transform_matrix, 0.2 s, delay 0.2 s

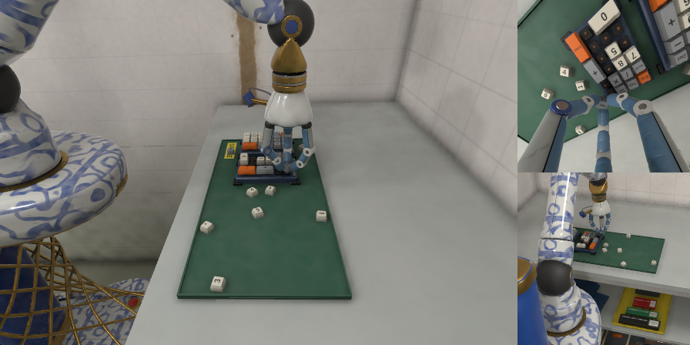R 588 27 60, -1 -1 -100, 90 44 -1, 14, tips 0 -15 147, 12 7 147, -14 8 146. Base. Camera 554 -497 372, -4 84 -54, 100 3 -3
matrix: -0.442 0.897 -0.005 0.588 0.897 0.442 -0.013 0.027 -0.009 -0.010 -1.000 0.060; gripper: 0.014; thumb: 0.000 -0.015 0.147; index: 0.012 0.007 0.147; middle: -0.014 0.008 0.146
base: 0.000 0.000 0.000

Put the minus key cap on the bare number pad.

matrix: -0.887 0.461 -0.013 0.574 0.461 0.887 -0.007 0.039 0.008 -0.012 -1.000 0.059; gripper: 0.000; thumb: 0.000 -0.012 0.145; index: 0.008 0.005 0.145; middle: -0.011 0.006 0.145
